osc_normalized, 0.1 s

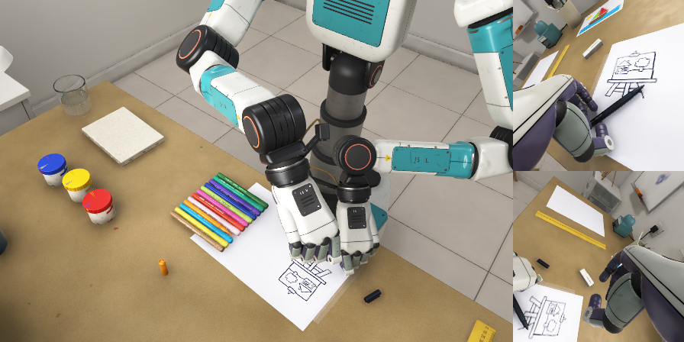R 487 216 157, 0 1 -100, 35 94 1, 8, tips 18 28 104, 18 67 105, 7 36 86, -9 32 78, -18 32 70. L 371 229 -3, 1 0 -100, -72 -69 0, 8, tips 17 -29 104, 18 -67 105, 7 -36 87, -9 -31 78, -18 -32 70. Camera 838 385 739, -53 -43 -72, -64 77 1

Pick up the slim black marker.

[0.000, 0.000, 0.000, 0.000, 0.000, 0.000, 0.83, 0.000, 0.000, 0.000, 0.000, 0.000, 0.000, 0.000, 0.000, 0.000, 0.000, 0.000, 0.000, 0.000, 0.000, 0.000, 0.000, 0.000, 0.000, 0.000, 0.000, 0.000, 0.92, 0.000, -0.019, 0.000, -0.002, 0.029, -0.004, 0.000, 0.000, 0.000, 0.000, 0.000, 0.000, 0.000, 0.000, 0.000]
